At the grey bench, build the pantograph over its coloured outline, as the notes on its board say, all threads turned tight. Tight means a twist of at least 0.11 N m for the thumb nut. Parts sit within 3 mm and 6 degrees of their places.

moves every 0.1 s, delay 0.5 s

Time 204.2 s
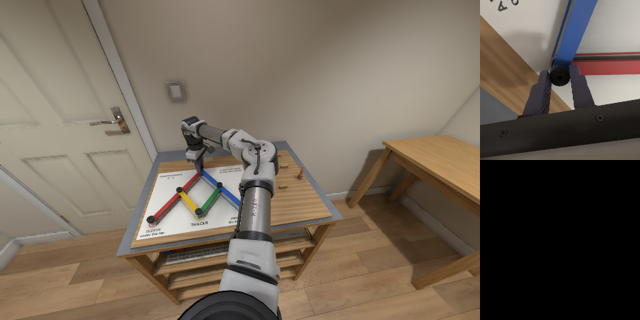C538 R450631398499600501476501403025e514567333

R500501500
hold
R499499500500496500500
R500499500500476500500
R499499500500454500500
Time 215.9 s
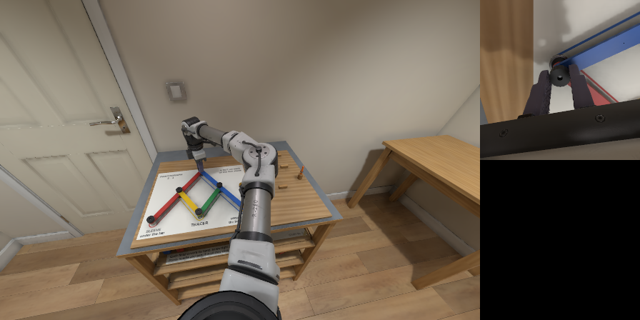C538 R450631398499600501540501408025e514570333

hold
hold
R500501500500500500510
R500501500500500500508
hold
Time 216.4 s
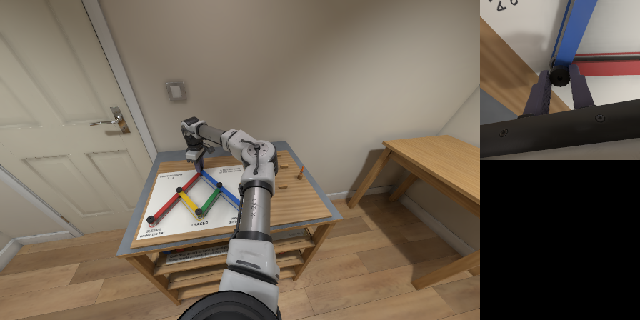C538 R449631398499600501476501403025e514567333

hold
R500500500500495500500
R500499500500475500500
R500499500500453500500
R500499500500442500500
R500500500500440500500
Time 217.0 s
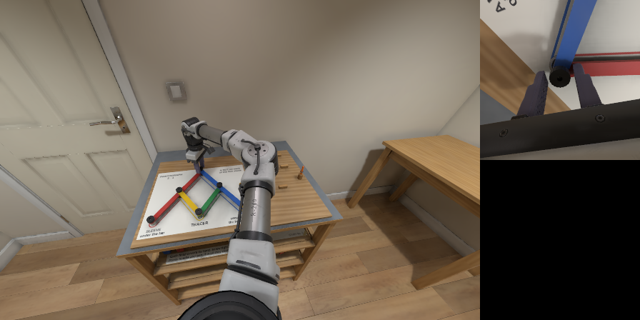C538 R450632398499600501475501403034e514568333

R500501501500440500500
R500501500500440500500
R500500500500440500500
R500499500500440500500
R500500500500440500500
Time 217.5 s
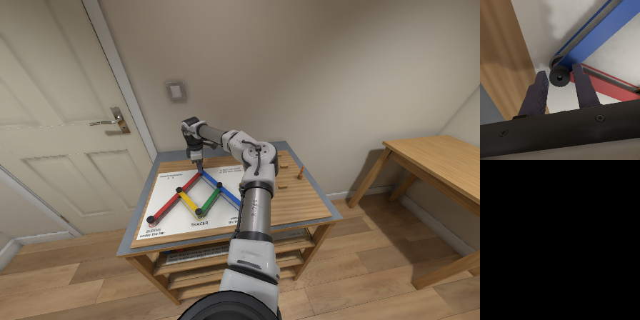C538 R450631398499600501531501405033e514569333

R500500500500440500500
R500500500500440500500
R500500500500440500500
R500500500500440500500
R500500500500440500500
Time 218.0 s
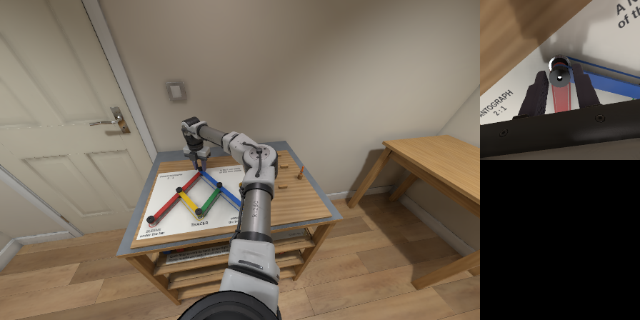C538 R450631398499600501599501484033e514571333

R500500500500440500500
R500500500500440500500
R500500500500440500500
R500500500500440500500
R500500500500439500500
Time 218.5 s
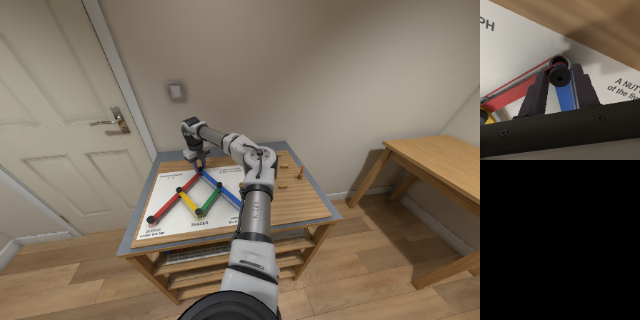C538 R450631398499600501559500580033e514573333

R500500500500439500500
R500500500499440500500
R500500500499444500483
R500500500500464500500
hold
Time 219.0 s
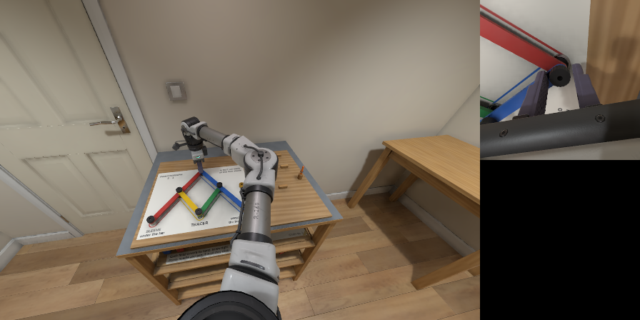C538 R450631398499600501456499590033e515574334

R500500500500498500500
hold
hold
R500500500500504500500
R500500500500523500500
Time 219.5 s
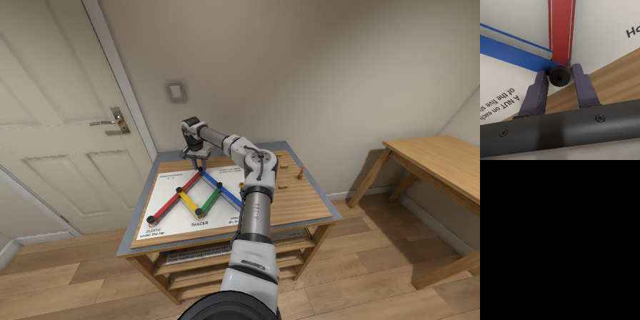C538 R450631398499600501401499515029e515575334

R500501500500544500500
R500501500500555500500
R500501500500557500500
R500501500500558500500e499502501
R500501500500558500500
R500501500500557500500
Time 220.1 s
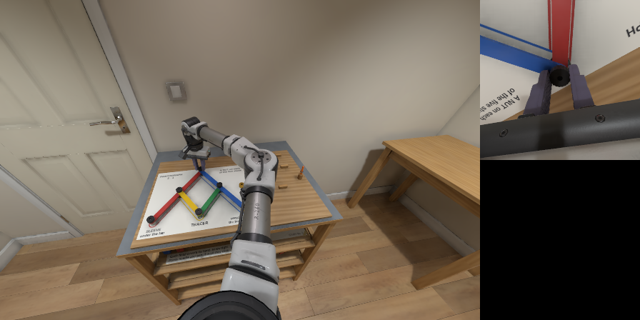C538 R450631398499600501403499526025e515575334

R500501500500557500500
R500501500500557500500
R500501500500557500500
R500501500500558500500
R500501500500558500500
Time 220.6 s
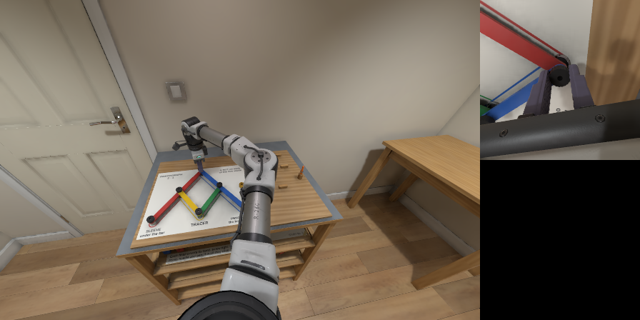C538 R450631398499600501473499596025e515574334

R500501500500557500500
R500501500500557500500
R500501500500557500500
R500501500500558500500
R500501500500558500500
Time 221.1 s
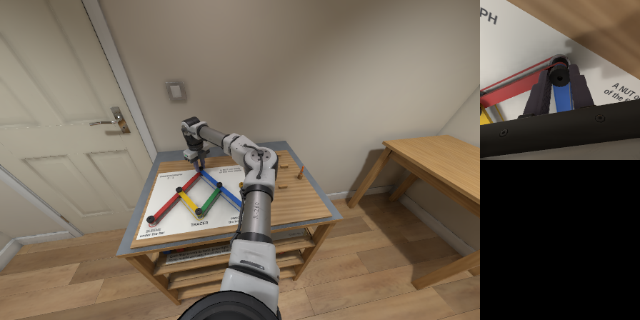C538 R450631398499600501569500572025e515573334

R500501500500557500500
R500501500500557500500
R500501500500556500500
R500501500500547500500
R500501500500537500500
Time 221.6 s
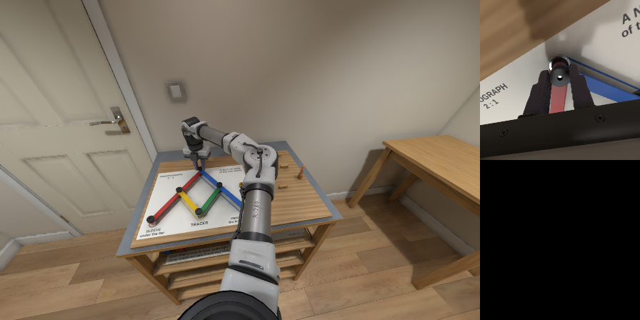C538 R450631398499600501597501477025e515571333

R500501500500531500500
R500501500499530500500
R500501500499530500500
R500501501500528500500
R500501500500518500500
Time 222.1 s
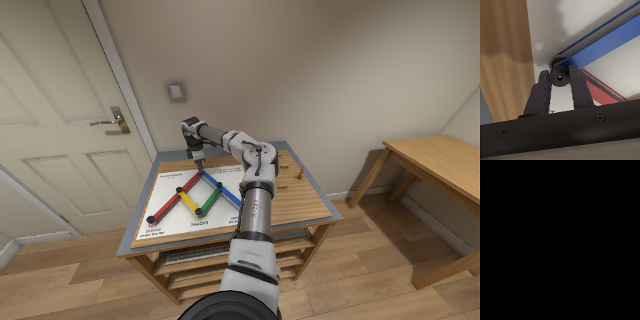C538 R450631398499600501534502406025e514569333

hold
hold
hold
R500501500500500499511
hold
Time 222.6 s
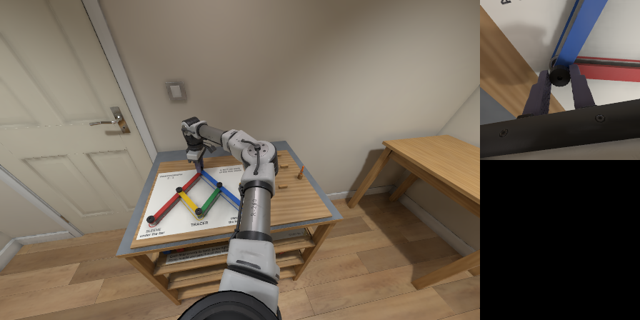C538 R449631398499600501482501402026e514568333

R500501500500500500500
hold
hold
hold
R500494500e501501500
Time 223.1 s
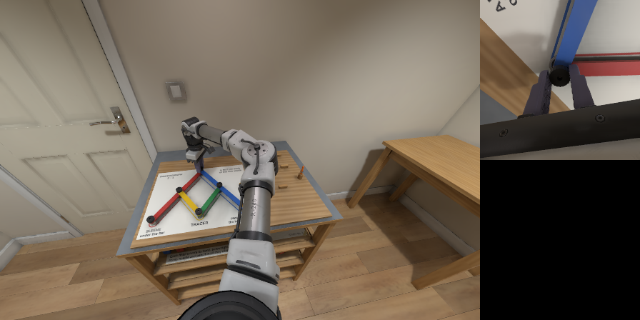C538 R449632398499600501476501403025e514567333

R502487500
R511478500501497499500
R522473499502493499500
R537476498504489498500
R549482497505485497500
R556488497505483496500
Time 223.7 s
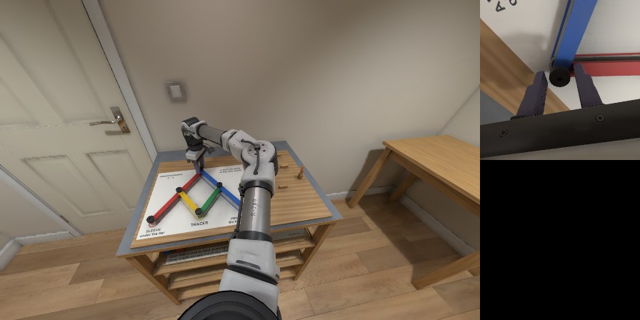C538 R450631398499600501476501403036e514568333

R556491496505482495500
R556493496505482494500
R556493497505483494500
R557493497504483494500
R556493497504483494500
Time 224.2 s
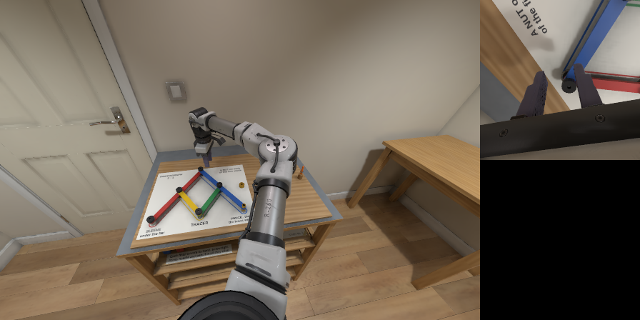C538 R464620397502600507492507401036e526561328

R556493496504483494500
R556493496504483493500
R557493496504483492500
R556493497504483492500
R556493497503483492500
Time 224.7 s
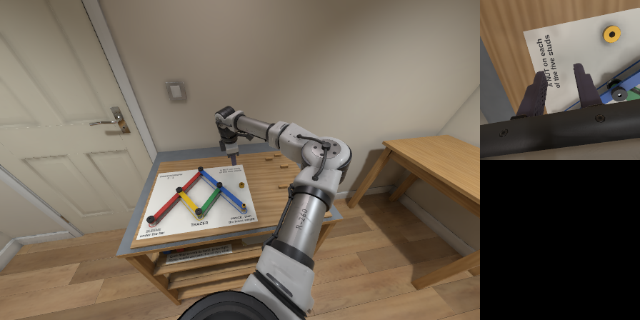C538 R494616396508598518525515404036e548555316

R556493497503483491500
R557493497503484491500
R557493497503484491500
R556494497503484490500
R555496497503484490500
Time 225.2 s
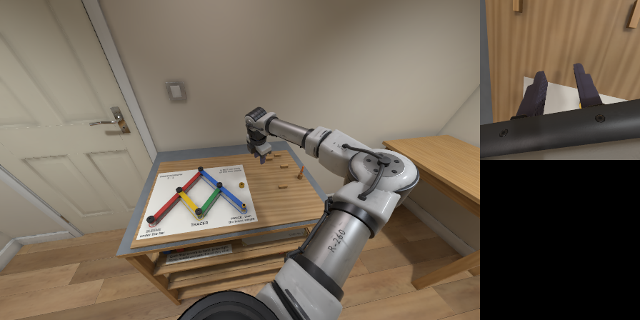C538 R524612394514595529555517418036e564553300

R550502497502486491500
R542507497502489492500
R526511498501493494500
R513511499501496497500
R504507500
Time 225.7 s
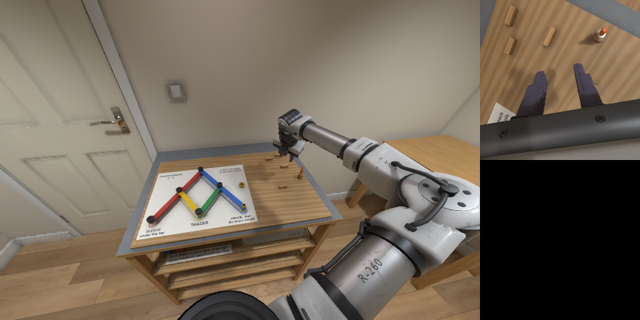C538 R554608393519590539579509439036e574553285

R501503500
hold
hold
R499507500499500500486
R499514500
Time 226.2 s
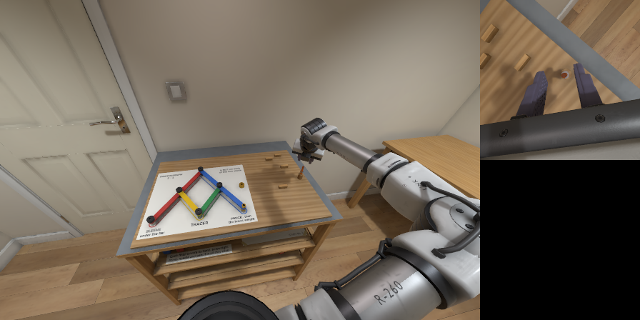C538 R572611392523586546589501455036e579557277

R499522500
R499526500
R499522500
R500515500
R500507500
hold
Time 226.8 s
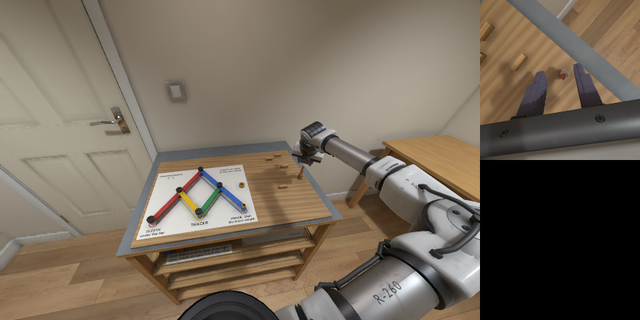C538 R573615392523586545589500455035e580558277

R500500500
R500500500500500500478
hold
hold
hold
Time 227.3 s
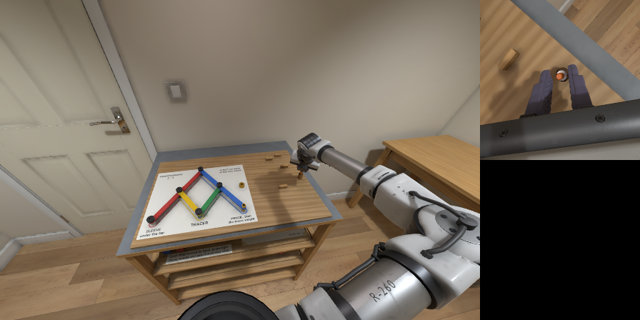C538 R572624392523586545589500455022e580563278

hold
hold
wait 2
R499496500
R500490500
R500479500
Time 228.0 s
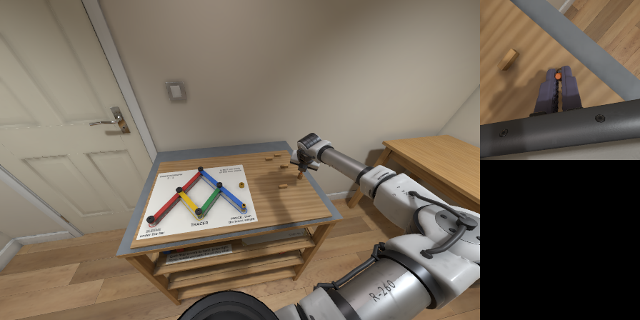C538 R572624392523586545589500455007e580563278

R498472498500499500500
R486471488498493500500
R472476478495486500500
R462484471494481499500
R458492468494478499500
R456497466494477500500
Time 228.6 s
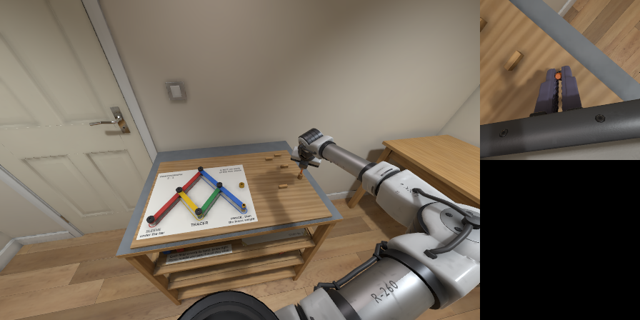C538 R572618392523586545589500455007e580561278

R456499466495477500500
R455500466496477500500e506505484
R455500466496476500500e506506485
R455500466497476501500
R455500466498476501500
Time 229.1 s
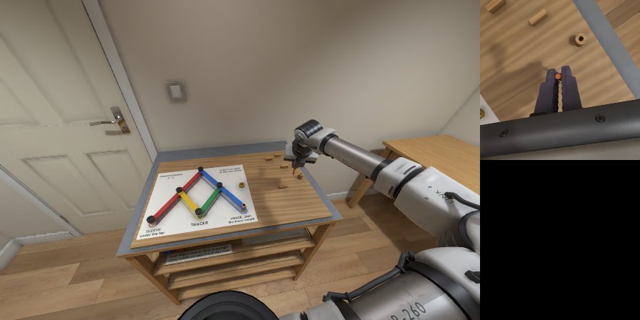C538 R556609379511589543598496483007e581554270

R455500466499476501500
R456500466500477501500
R459503468501478501500
R462505472501480501500
R470507478501484502500
